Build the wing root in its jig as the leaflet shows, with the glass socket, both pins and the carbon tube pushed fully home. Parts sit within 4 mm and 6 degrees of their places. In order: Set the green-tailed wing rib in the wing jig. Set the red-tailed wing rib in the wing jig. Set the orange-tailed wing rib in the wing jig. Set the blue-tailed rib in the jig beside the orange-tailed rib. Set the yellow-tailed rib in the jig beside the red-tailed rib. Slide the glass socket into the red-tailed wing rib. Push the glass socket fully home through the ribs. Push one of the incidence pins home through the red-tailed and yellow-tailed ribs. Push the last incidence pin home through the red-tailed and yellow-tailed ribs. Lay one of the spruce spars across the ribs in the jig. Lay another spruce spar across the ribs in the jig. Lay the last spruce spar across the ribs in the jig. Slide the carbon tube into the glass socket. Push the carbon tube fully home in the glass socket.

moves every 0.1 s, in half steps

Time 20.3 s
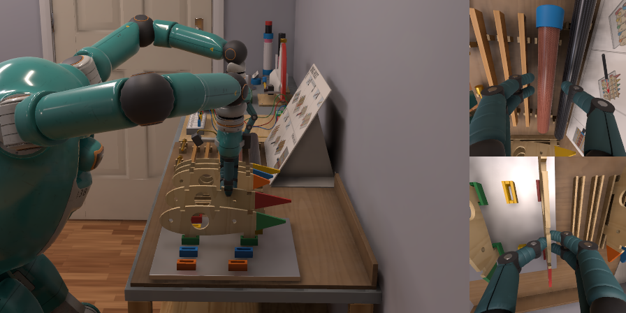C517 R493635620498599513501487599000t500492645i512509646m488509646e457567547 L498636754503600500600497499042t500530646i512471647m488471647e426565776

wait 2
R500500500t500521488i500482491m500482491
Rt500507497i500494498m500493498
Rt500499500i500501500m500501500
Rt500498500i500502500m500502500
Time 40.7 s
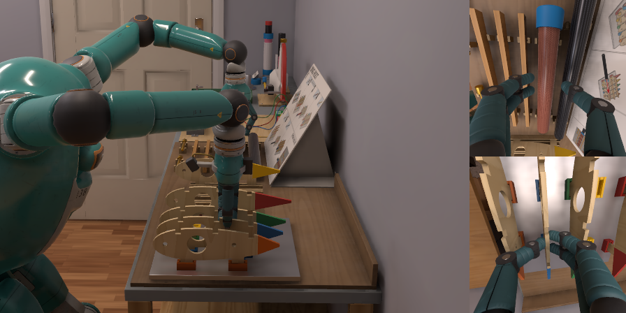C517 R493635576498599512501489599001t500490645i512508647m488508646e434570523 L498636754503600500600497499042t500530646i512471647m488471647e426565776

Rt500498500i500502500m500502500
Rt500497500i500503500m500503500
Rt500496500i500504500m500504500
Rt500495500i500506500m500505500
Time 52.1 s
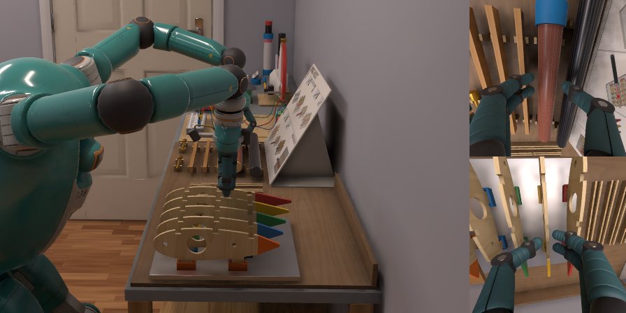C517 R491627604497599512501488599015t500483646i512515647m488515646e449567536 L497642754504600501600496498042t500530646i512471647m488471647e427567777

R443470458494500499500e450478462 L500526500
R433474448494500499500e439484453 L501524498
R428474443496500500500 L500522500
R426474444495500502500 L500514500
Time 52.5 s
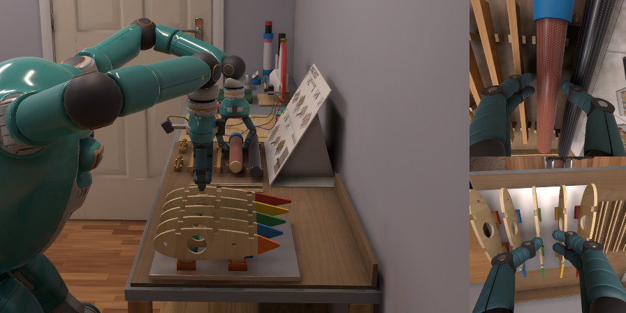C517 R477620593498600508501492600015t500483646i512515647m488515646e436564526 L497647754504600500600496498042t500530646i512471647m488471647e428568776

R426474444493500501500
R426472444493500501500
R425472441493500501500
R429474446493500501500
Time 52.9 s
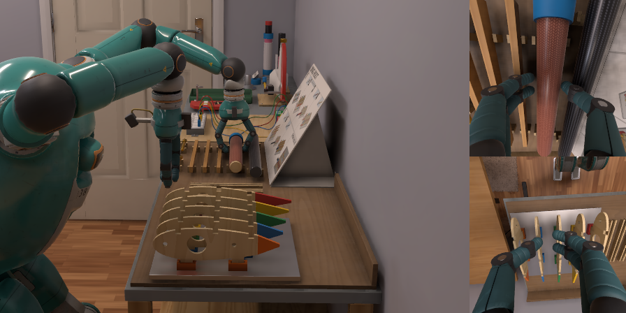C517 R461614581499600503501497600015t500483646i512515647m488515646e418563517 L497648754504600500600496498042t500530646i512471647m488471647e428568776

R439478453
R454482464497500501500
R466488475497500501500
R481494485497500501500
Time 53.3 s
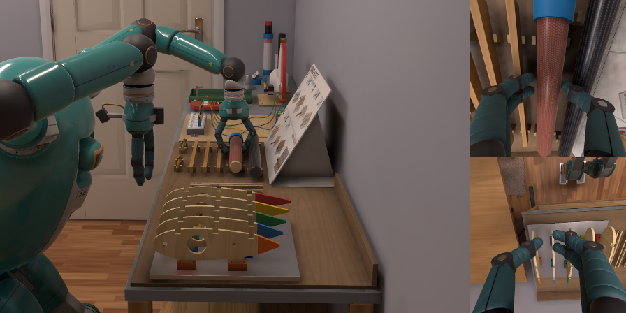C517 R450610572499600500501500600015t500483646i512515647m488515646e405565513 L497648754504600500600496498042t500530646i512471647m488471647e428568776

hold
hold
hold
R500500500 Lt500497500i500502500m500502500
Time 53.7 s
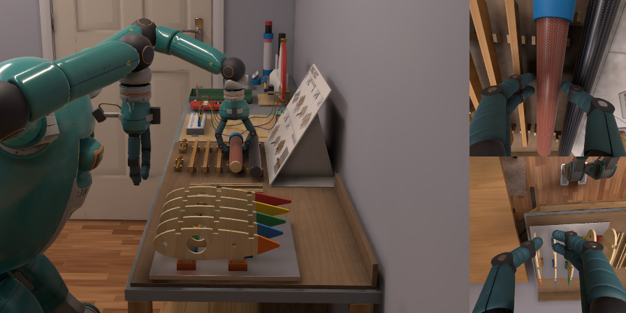C517 R449610571499600500501500600015t500483646i512515647m488515646e404565513 L497648754504600500600496499042t500530646i512471647m488471647e428568776

Lt500494500i500505500m500505500
Li500505500m500505500
Lt500494500i500505500m500505500
Lt500497499i500502499m500502499
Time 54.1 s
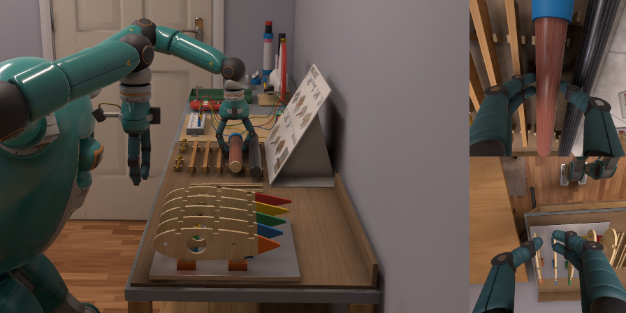C517 R449610571499600500501500600015t500483646i512515647m488515646e404565513 L497648754504600500600496498034t500526646i512475647m488475647e428568776

Lt500488496i500508498m500508498
Lt500480492i500515495m500515495
Lt500475490i500519494m500519494
Lt500477491
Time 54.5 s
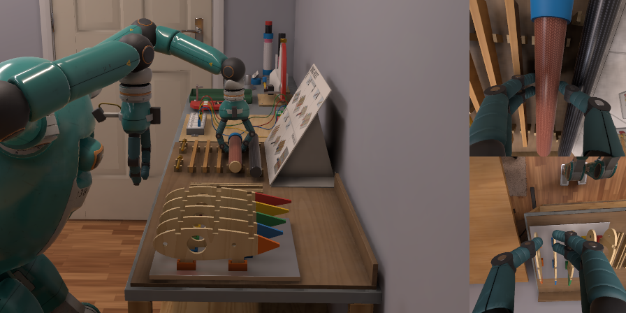C517 R449610571499600500501500600015t500483646i512515647m488515646e404565513 L497648754504600500600496499031t500524645i512475647m488475647e428568776

L500486500t500477491i500519494m500519494
L498468499497502501500
L493452492495502502500
L489446483495502502500
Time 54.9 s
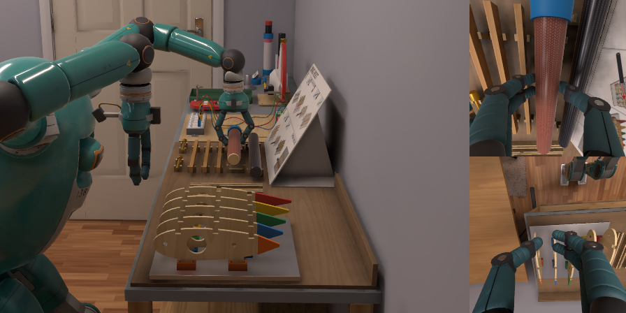C517 R449610571499600500501500600015t500483646i512515647m488515646e404565513 L496641753504600498600496498031t500523645i512476646m488476647e426567777

L484458462496502500500
L480482437e500488496
L477496417e513486489
L473502408e522488485
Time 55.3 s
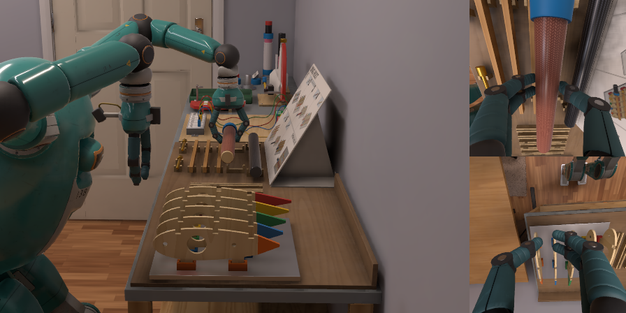C517 R449610571499600500501500600015t500483646i512515647m488515646e404565513 L492637738504600497600496497031t500523645i512476646m488476647e426564776

L472504405
L473502403
L474502402
L473502403
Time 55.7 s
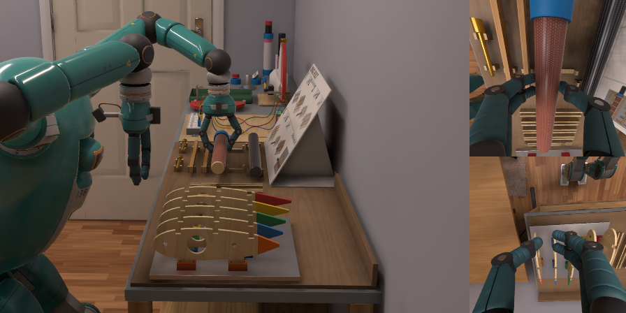C517 R449610571499600500501500600015t500483646i512515647m488515646e404565513 L486638716504600497600496497031t500523645i512476646m488476647e433562771

L473502403e545478459
L473502403
L474502409
L480502416
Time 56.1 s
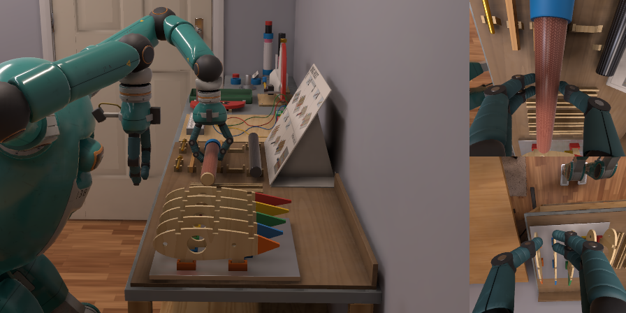C517 R449610571499600500501500600015t500483646i512515647m488515646e404565513 L481638698504600497600496497031t500523645i512476646m488476647e444558761

L485504423
L489504424
L493504425e541490441
L493504428e538490439
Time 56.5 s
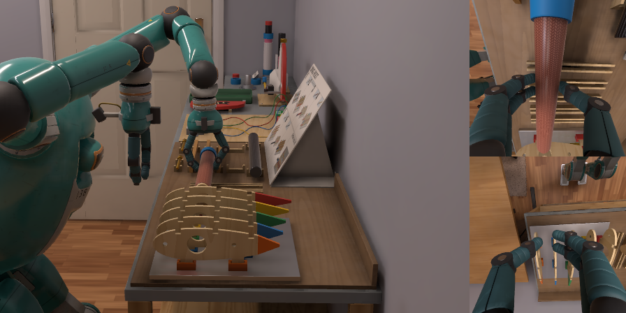C517 R449610571499600500501500600015t500483646i512515647m488515646e404565513 L478639679504600497600496497031t500523645i512476646m488476647e454556749

L496504441e529492447
L498504453
L501502473
hold
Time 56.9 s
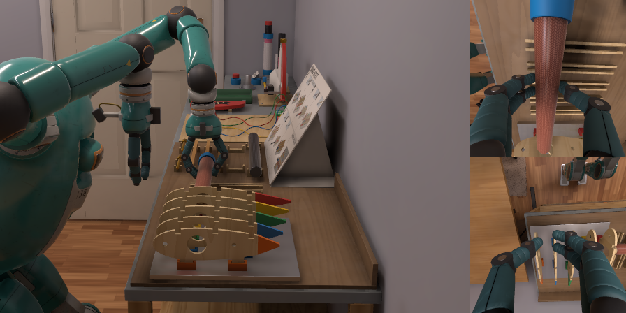C517 R449610571499600500501500600015t500483646i512515647m488515646e404565513 L478640671504600497600496497031t500523645i512476646m488476647e459555740

L500500500
hold
hold
L502500496
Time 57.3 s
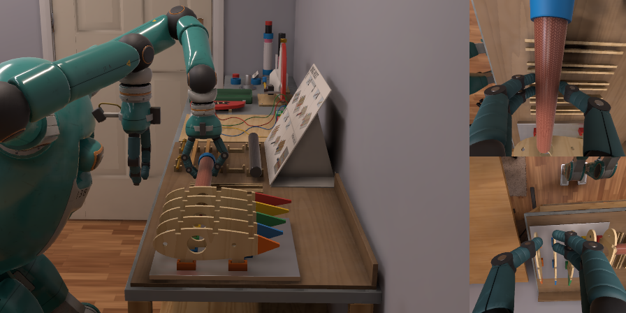C517 R449610571499600500501500600015t500483646i512515647m488515646e404565513 L478640671504600496600496497031t500523645i512476646m488476647e459555740

L502500492498498499500
L503498490
L503498490
L504498488
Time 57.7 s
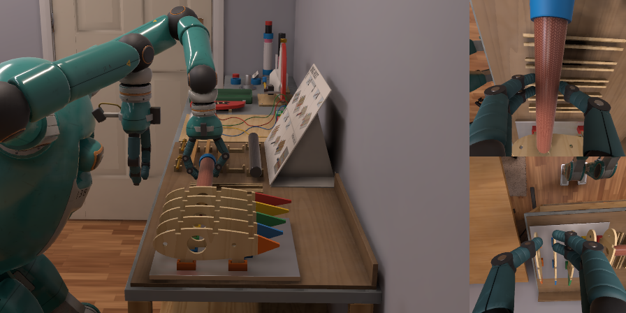C517 R449610571499600500501500600015t500483646i512515647m488515646e404565513 L479640669504600496600496498031t500523645i512476646m488476647e460555739

L502500488
L501500489
L499500488
L499498488
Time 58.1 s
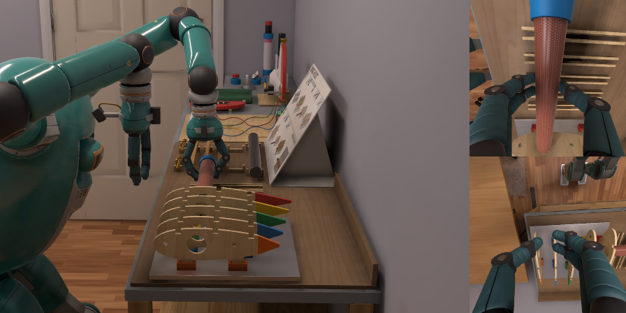C517 R449610571499600500501500600015t500483646i512515647m488515646e404565513 L479640666504600496600496498031t500523645i512476646m488476647e461556736

L499498488
L500498491
L500500496
hold
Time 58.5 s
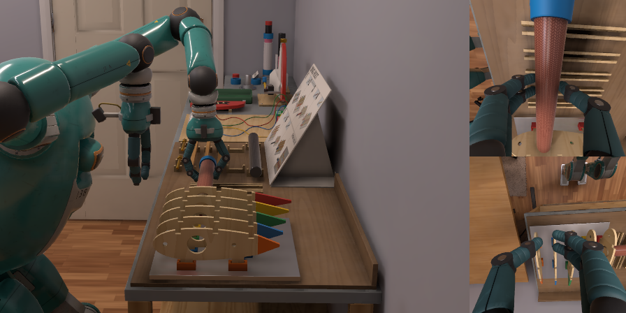C517 R449610571499600500501500600015t500483646i512515647m488515646e404565513 L479640665504600496600496498031t500523645i512476646m488476647e461555735

hold
L499500488
L499500477
L499498468
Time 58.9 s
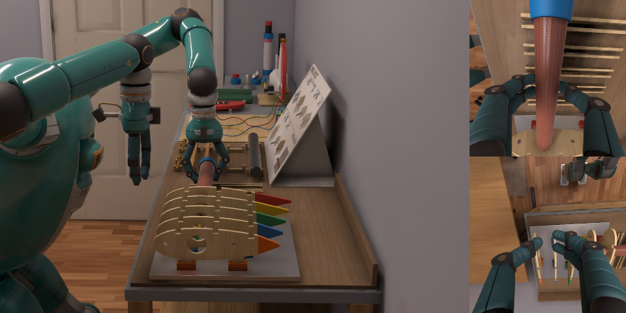C517 R449610571499600500501500600015t500483646i512515647m488515646e404565513 L479640662504600496600496498031t500523645i512476646m488476647e462556732

L499498463
L499500461t500478491i500520493m500520493
L499500461
L499498461
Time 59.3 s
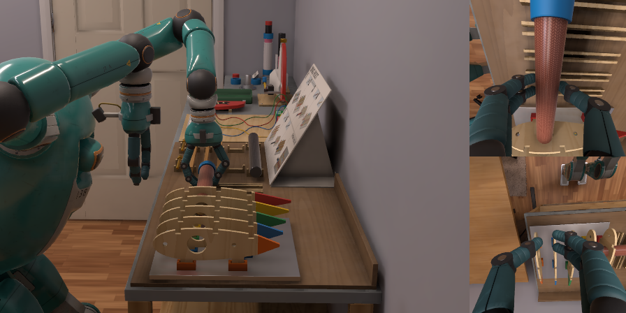C517 R449610571499600500501500600015t500483646i512515647m488515646e404565513 L479640654504600496600496498031t500524645i512476646m488476647e465556725

L499498461
L499500461
L499500461e505496462
L499500461
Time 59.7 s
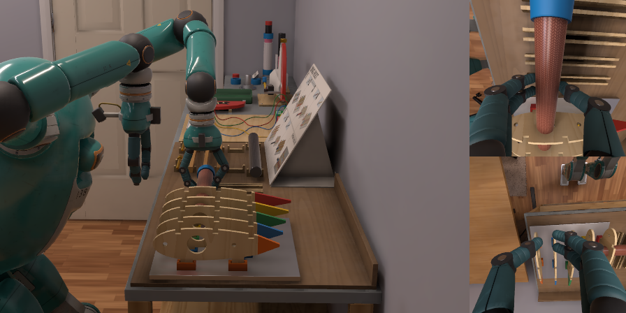C517 R449610571499600500501500600015t500483646i512515647m488515646e404565513 L479640644504600496600496498031t500524645i512476646m488476646e467556716

L500498459
L499500461
L499500461
L498500462
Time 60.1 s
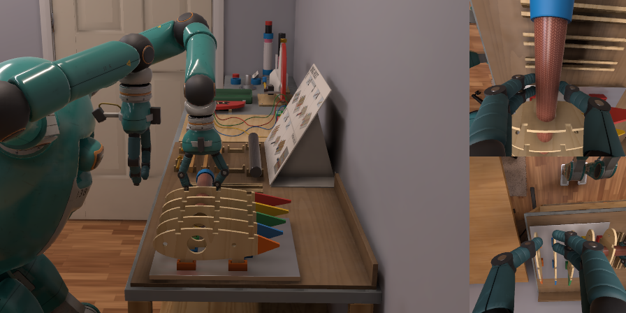C517 R449610571499600500501500600015t500483646i512515647m488515646e404565513 L479640636504600496600496498031t500524645i512476646m488476646e468557708

L498500462
L498500470
L499500477
L499500488497500501500
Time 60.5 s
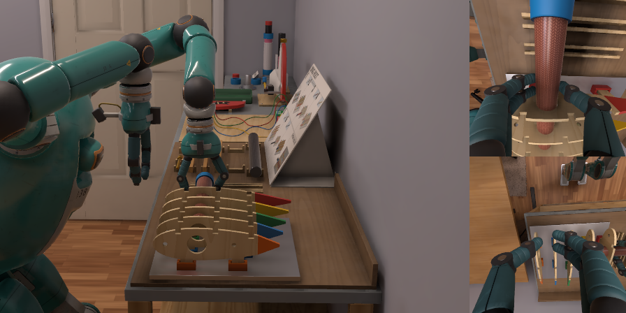C517 R449610571499600500501500600015t500483646i512515647m488515646e404565513 L479640630504600496600495498031t500524645i512476646m488476646e468558702

hold
hold
L498500499
Lt500483494i500514495m500515495
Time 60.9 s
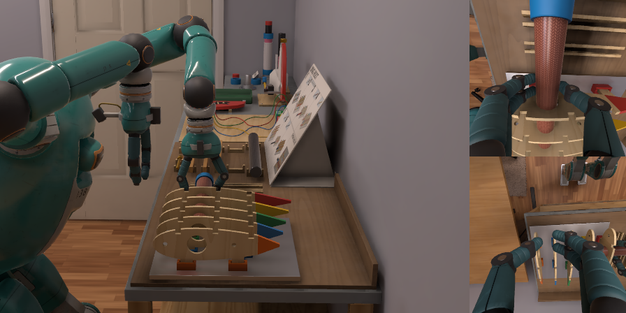C517 R449610571499600500501500600015t500483646i512515647m488515646e404565513 L479640629504600495600496498031t500524645i512476646m488476646e468558702

Lt500494499i500505499m500505499
Lt500501500i500499500m500499500
Lt500502500i500498500m500498500
Lt500502499i500496500m500496500
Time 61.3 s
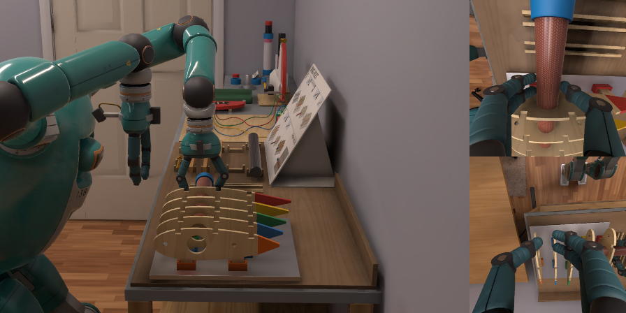C517 R449610571499600500501500600015t500483646i512515647m488515646e404565513 L479640629504600495600496498036t500527646i512474646m488475647e468558702

Lt500503499i500495500m500495500
Lt500508500i500492500m500492500
Lt500508500
Lt500505500
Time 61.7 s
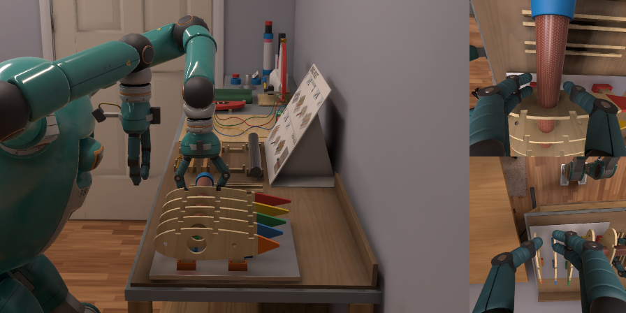C517 R449610571499600500501500600015t500483646i512515647m488515646e404565513 L479640629504600495600496498050t500535645i512467646m488467647e468558702

hold
L501500503
L502500522
L501500544
L503500570
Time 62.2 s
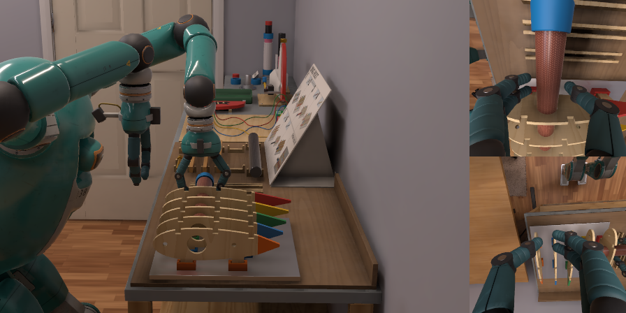C517 R449610571499600500501500600015t500483646i512515647m488515646e404565513 L479640632504600495600496498052t500535645i512466646m488466647e468557706

L502500588e489488578
L502500597e483488586
L502500597
L502500588
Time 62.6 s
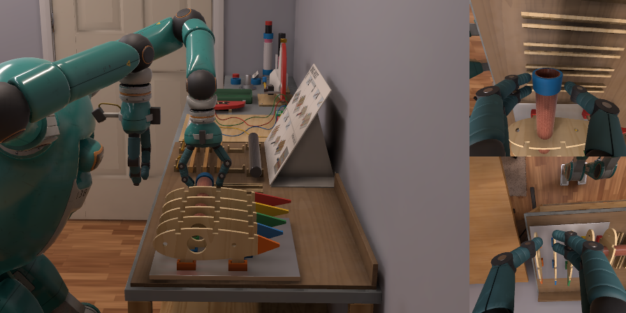C517 R449610571499600500501500600015t500483646i512515647m488515646e404565513 L479640651504600494600496498052t500535645i512466646m488466647e465556725

L508500573
L524498545499498502500
L538496518495498504500
L538498498494500506500
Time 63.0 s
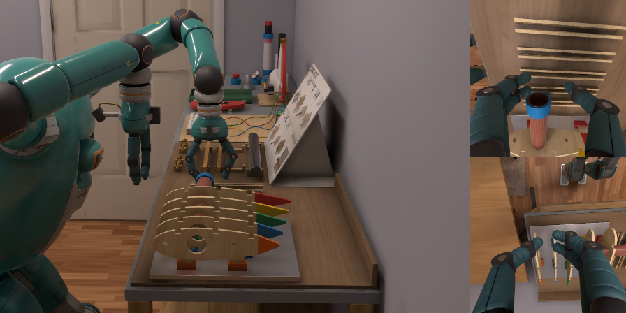C517 R449610571499600500501500600015t500483646i512515647m488515646e404565513 L483640665503600493600497499052t500535645i512466646m488466647e462557736

L530498487495500504500
L514498478
L504500472
L499500463e510494465
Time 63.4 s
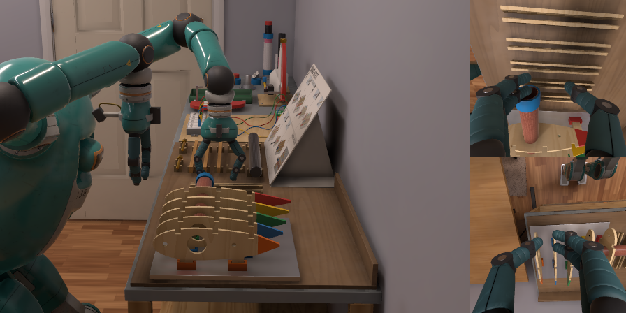C517 R449610571499600500501500600015t500483646i512515647m488515646e404565513 L487639661501600491600499499052t500535645i512466646m488466647e464559732

L498500458
L499500456500500500500
L500500454
L500500454
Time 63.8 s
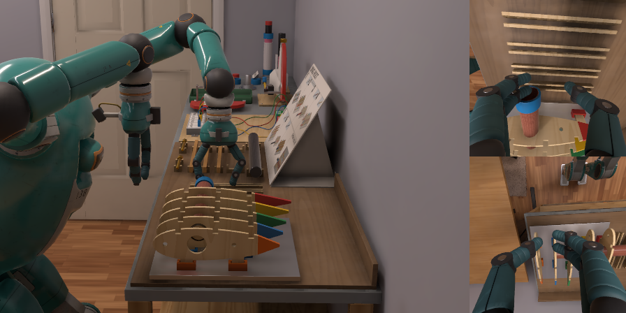C517 R449610571499600500501500600015t500483646i512515647m488515646e404565513 L487639651501600491600499499052t500535645i512466646m488466647e466559724

L498500453
L498500453
L500500454
L499500456
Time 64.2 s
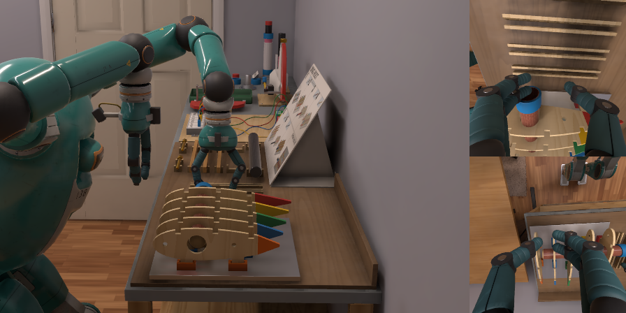C517 R449610571499600500501500600015t500483646i512515647m488515646e404565513 L487639641501600491600499499052t500535645i512466646m488466647e468560714

L498500458
L499500468
L500500479
L499500488
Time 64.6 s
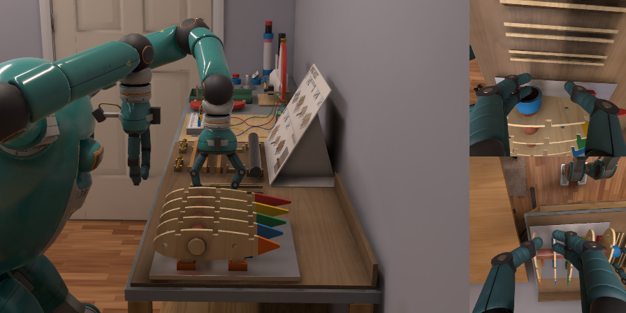C517 R449610571499600500501500600015t500483646i512515647m488515646e404565513 L487639634501600491600499499052t500535645i512466646m488466647e469561708

L500500491
L499500493
hold
hold
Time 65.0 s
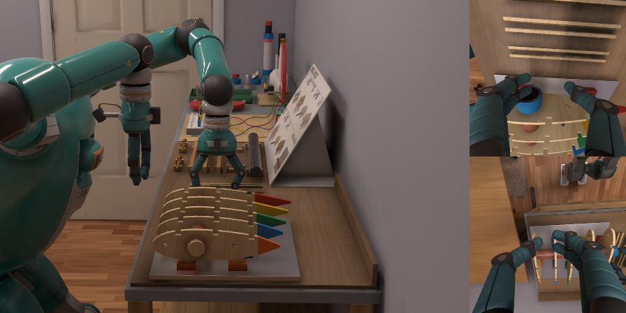C517 R449610571499600500501500600015t500483646i512515647m488515646e404565513 L487639633501600491600499499052t500535645i512466646m488466647e469561707

hold
L500498521t500492500i500508500m500508500
L501494544t500488500i500512500m500512500
L497494564t500488500i500511500m500512500e489482558
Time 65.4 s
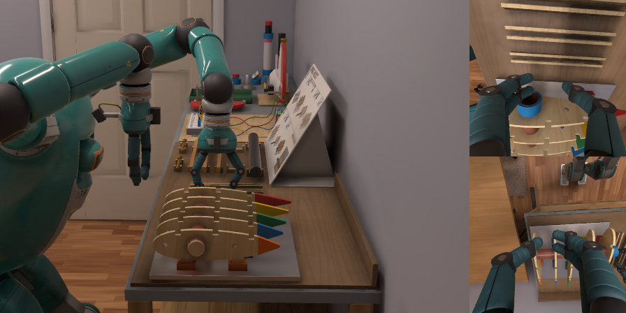C517 R449610571499600500501500600015t500483646i512515647m488515646e404565513 L487639637501600491600499499040t500529645i512472646m488472647e469560711

L490494577t500495500i500503500m500503500
L483496582501506498500t500494499i500504499m500505499
L476500582499514497500t500498500i500503500m500503500
L471500591500516496500t500496500i500504500m500505500
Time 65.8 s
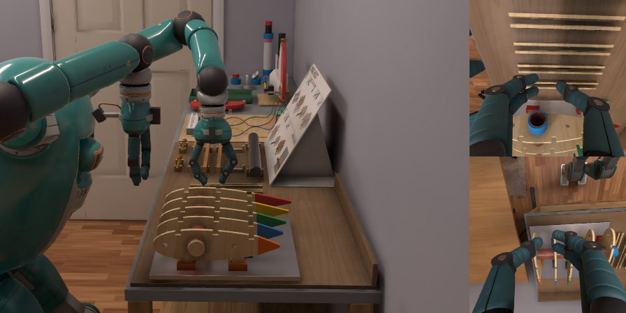C517 R449610571499600500501500600015t500483646i512515647m488515646e404565513 L483638654502599490600498494025t500521645i512478646m488479646e464557728

L467498598500514496500t500498501i500503501
L464498601500514496500t500494498i500504499m500505498
L464500601500514496500t500485495i500511497m500511497e441500596
L465500602500514496500t500501500i500501500m500499500e431500594
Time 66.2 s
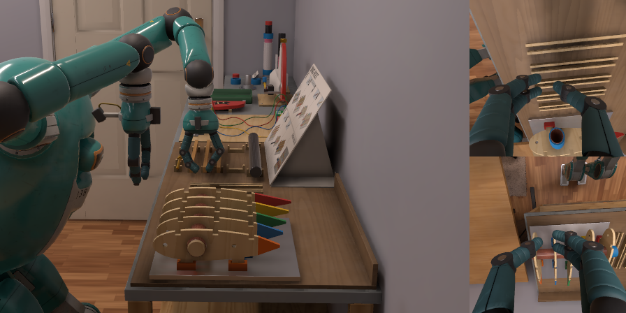C517 R449610571499600500501500600015t500483646i512515647m488515646e404565513 L475638676505599489598494483013t500514643i512484645m488485645e454557750

L465498599499514497500t500505502
L465498599499514497500
L465500602502514496500
L465500602502514496500m500499501
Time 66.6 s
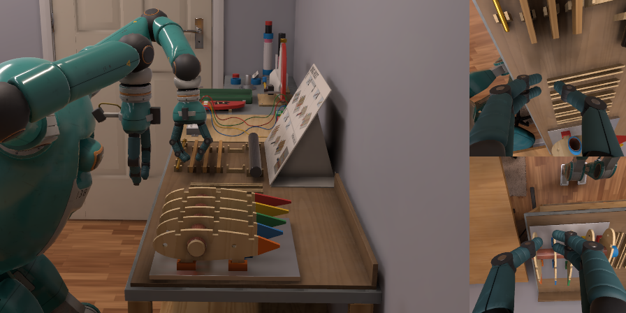C517 R449610571499600500501500600015t500483646i512515647m488515646e404565513 L467638698507599488596490473019t500519645i512483646m488482646e434561770

L465498599500514496500
L466498596500516496500
L470502593500518496500
L476506590
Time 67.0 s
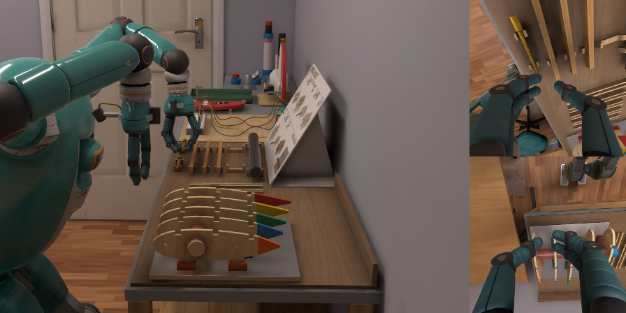C517 R449610571499600500501500600015t500483646i512515647m488515646e404565513 L460638719509599486591486461020t500519645i512482646m488481647e408568783

L483510586500504500500
L491514584e426526510
L497518578e443524505
L499516561
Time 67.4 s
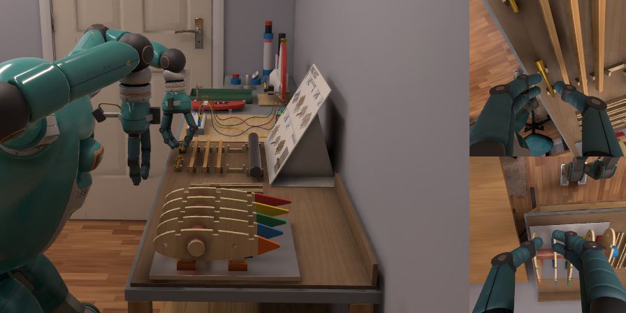C517 R449610571499600500501500600015t500483646i512515647m488515646e404565513 L457641737509599486591486460020t500519645i512482646m488481647e391574786

L499514543
L501506523
hold
hold
